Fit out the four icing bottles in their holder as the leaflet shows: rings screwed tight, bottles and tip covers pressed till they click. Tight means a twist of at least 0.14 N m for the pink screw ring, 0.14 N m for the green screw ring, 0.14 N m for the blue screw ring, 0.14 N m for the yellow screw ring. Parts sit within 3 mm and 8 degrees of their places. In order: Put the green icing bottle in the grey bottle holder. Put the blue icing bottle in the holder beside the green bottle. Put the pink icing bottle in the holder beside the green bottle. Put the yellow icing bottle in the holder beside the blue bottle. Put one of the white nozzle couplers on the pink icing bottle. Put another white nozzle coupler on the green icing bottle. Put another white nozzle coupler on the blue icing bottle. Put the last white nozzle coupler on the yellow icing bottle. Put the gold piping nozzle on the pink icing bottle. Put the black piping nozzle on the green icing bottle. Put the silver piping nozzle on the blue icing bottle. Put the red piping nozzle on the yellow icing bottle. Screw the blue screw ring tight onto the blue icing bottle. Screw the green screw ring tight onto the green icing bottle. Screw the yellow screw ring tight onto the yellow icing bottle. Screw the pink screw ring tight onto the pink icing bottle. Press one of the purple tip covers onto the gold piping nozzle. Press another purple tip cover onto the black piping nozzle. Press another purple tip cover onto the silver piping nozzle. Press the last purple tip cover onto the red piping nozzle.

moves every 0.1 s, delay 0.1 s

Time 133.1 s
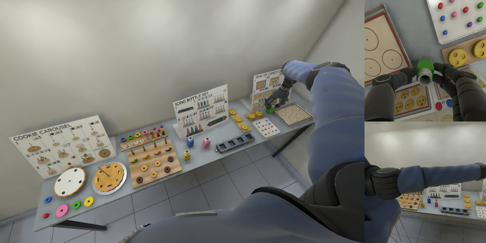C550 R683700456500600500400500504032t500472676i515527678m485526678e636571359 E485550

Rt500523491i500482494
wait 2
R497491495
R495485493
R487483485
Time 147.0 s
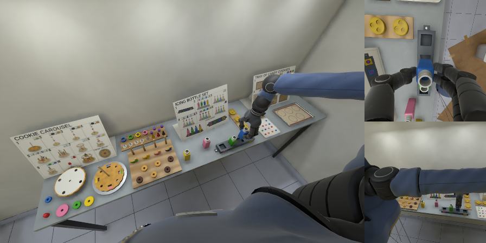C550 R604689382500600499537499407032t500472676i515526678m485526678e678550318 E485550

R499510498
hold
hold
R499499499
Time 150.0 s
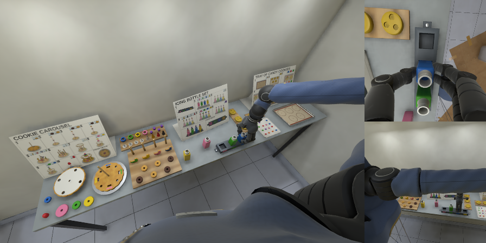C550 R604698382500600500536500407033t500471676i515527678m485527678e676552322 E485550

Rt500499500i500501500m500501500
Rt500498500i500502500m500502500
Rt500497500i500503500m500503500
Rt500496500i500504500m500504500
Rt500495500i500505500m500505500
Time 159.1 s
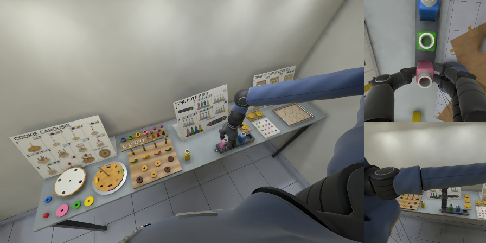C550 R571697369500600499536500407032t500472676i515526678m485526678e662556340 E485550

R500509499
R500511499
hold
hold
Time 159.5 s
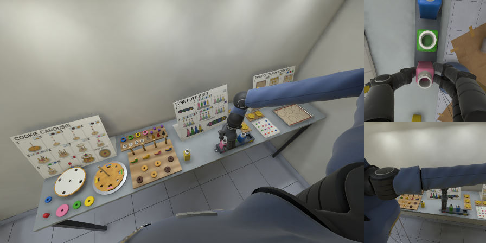C550 R571699370500600500537500407032t500472675i515526677m485526677e662557341 E485550

R501506498e495500506
R501502498
R500499498
R500496498
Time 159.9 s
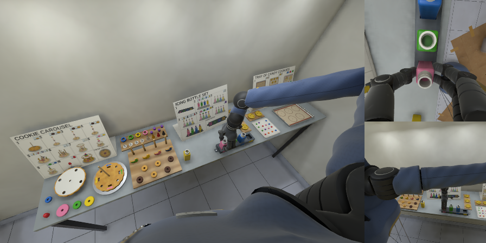C550 R571699370500600500537500407032t500472676i515526677m485526678e662556341 E485550

R500496498
hold
hold
Rt500512497i500491498m500491498
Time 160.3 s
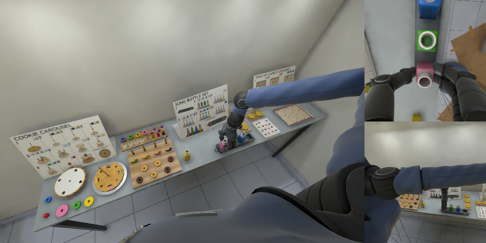C550 R571699369500600500536500407032t500471676i515526678m485526678e662556340 E485550

Rt500501500i500501500m500501500
Rt500499500i500502500m500502500
Rt500498500i500503500m500503500
Rt500497499i500503499m500503499
Rt500495500i500506500m500506500
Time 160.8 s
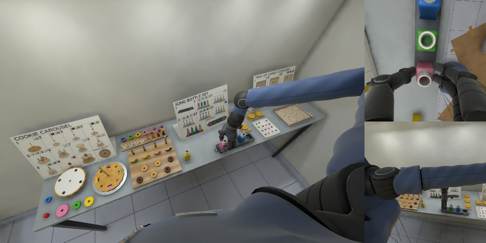C550 R571698369500600500536500407039t500467676i515529678m485529678e662556340 E485550

Rt500495500
Rt500498500
Rt500499500
Ri500501500m500501500
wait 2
R500492499i500501500m500501500
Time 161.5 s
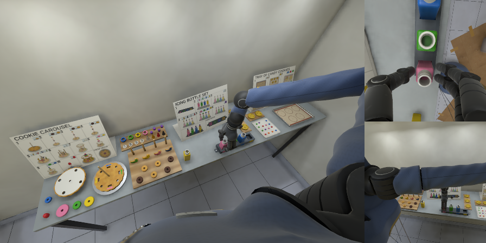C550 R571698369500600500536500407047t500464676i515534678m485534678e662556340 E485550

R498482498
R491468496
R481459493500501500500
R467460490500502500500e481485522
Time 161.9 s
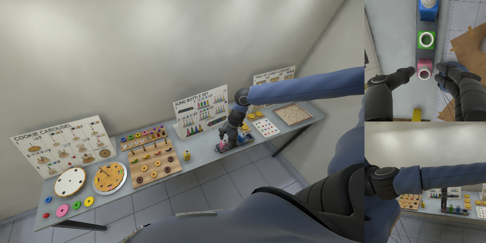C550 R567686368500600500536501407048t500464676i515535678m485535678e663552339 E485550

R454468486500502500500e467486535
R446479484499503499500
R444488484499503499500
R442496482499503500500
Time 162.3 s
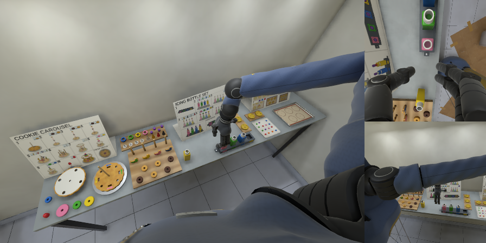C550 R549677363500600500532501405048t500464676i515535678m485535678e648548355 E485550

R443501482e440506542
R443506482500502500500e436506542
R444510483500503500500
R450515483
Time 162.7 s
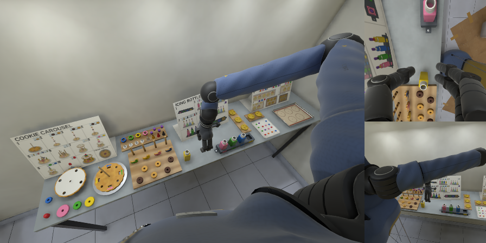C550 R525678356500600500529500404048t500464676i515535678m485535678e622551371 E485550

R458515487500501501500
R474516491500501501500
R489513495
R498507498
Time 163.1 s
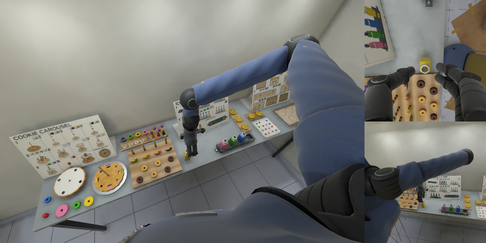C550 R510684351500600500527500404048t500464676i515535678m485535678e608557377 E485550

hold
R501500500
hold
R501500499
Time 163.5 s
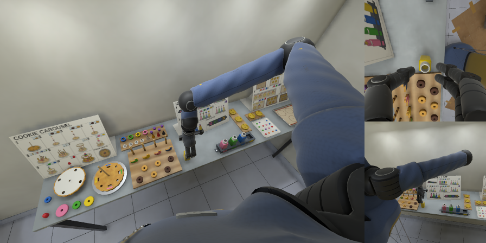C550 R510685351500600500527500404048t500464676i515535678m485535678e608557377 E485550

hold
R502500499
R503500499
R503500499
hold
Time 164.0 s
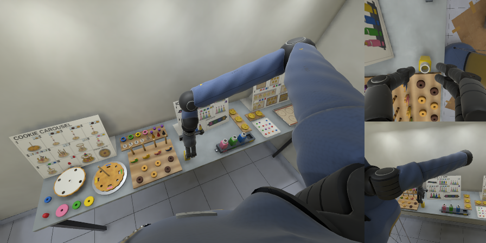C550 R510685351499600500527500404048t500464676i515535678m485535678e609557377 E485550

hold
R500507499
R500516499e492508501
R500524499e494513501
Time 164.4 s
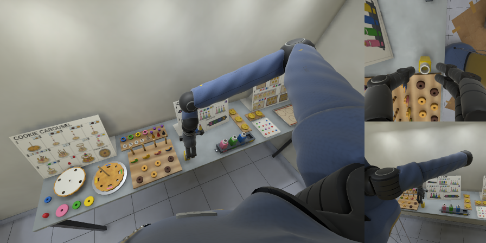C550 R510690351500600500527500404048t500464676i515535678m485535678e608560377 E485550

R500527500e495519499
R502526499
R501519499t500504500i500496500m500496500
R501510499i500495500m500495500
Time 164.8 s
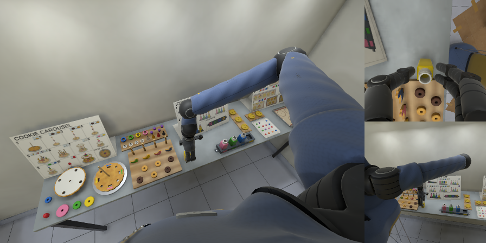C550 R510700351500600500527500404047t500465676i515534678m485534678e607567376 E485550

Rt500504500m500495500
Rt500504500i500495500m500495500
Rt500504500i500495500m500495500
R501500499t500504500i500495500m500495500
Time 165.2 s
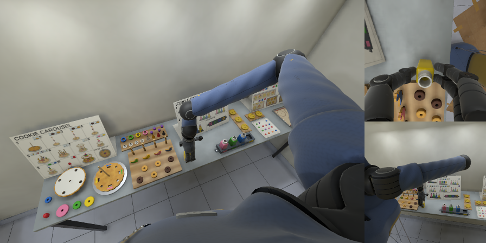C550 R510700351499600500527500404035t500470677i515528678m485528678e607567376 E485550

Rt500499500i500499500m500499500
Rt500508498i500494498m500494498
Rt500517494i500488496m500488496
Rt500524491i500483494m500483494
hold
Ri500482494m500482494
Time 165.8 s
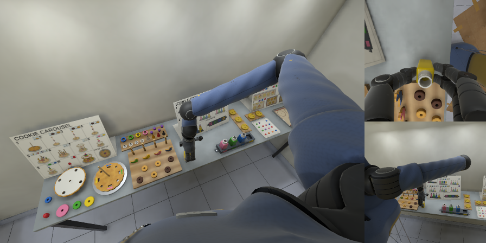C550 R510700351499600500527500404032t500472676i515526677m485527678e607567376 E485550

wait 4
R500499499
hold
hold
hold
R502491500
R507482501
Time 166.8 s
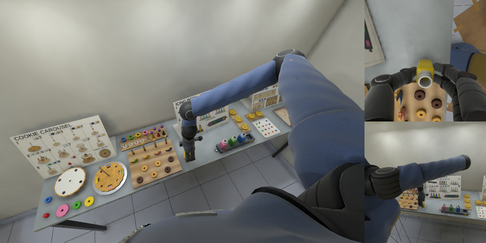C550 R510700351499600500527500404032t500472676i515526677m485527678e607567376 E485550

R521473506
R536468511e538474486
R547467514500499500500e550472479
R553468516e556472473
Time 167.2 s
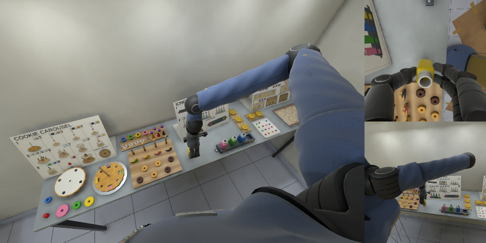C550 R520688355499600501527501404032t500472676i515526677m485526678e623556370 E485550

R556472517499499500500e558477467
R557474518499498500500e556480463
R558476519500498499500e552485462
R558478519e546486460
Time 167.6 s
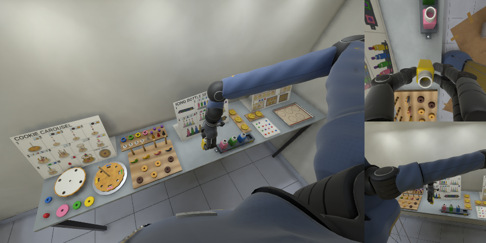C550 R547676364499600500530500405032t500472676i515526677m485526678e649548354 E485550

R558480518500499500500
R558482519500498500500
R559485519500498499500
R559487519501498499500e529496463
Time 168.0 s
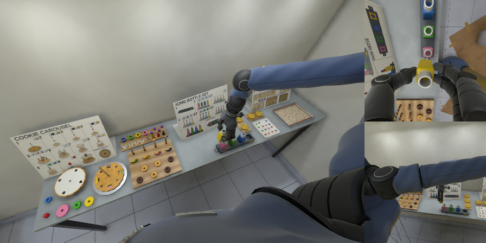C550 R572668373499600500532500405032t500472676i515526677m485526678e668545333 E485550

R560490519
R561493520500499499500
R560499519500498499500
R560506519
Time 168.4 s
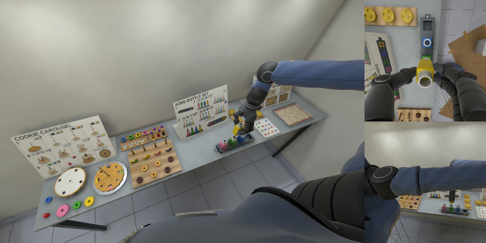C550 R597666381499600499535500406032t500472676i515526677m485526678e680545316 E485550

R556517518501499499500
R550528516501499499500
R536542511501499499500e497505507
R522549507501499499500e491506517
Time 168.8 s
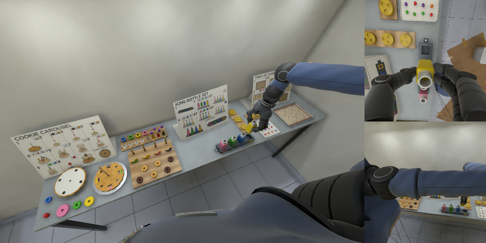C550 R618678388499600499536499407032t500472676i515526677m485526678e683548310 E485550

R509541503e490506519
R501528500
R498513498
hold
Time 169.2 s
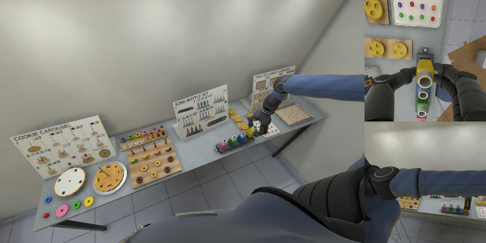C550 R621690389500600499537499407032t500472676i515526677m485526678e681550313 E485550

hold
hold
hold
hold
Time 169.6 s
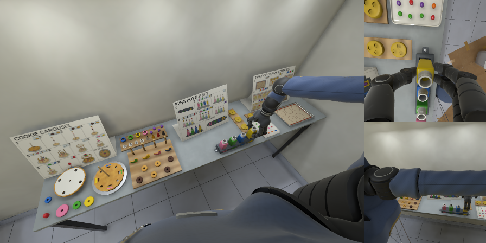C550 R621691389500600500537500407032t500472676i515526677m485526678e682550313 E485550

R498499499
R497498499
hold
hold
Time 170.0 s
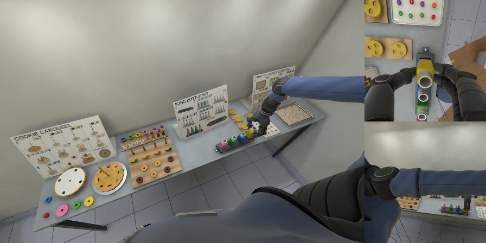C550 R620690389500600500537500407032t500472676i515526677m485526678e681550313 E485550

hold
R501505499
R501511499500501500500
R501516499
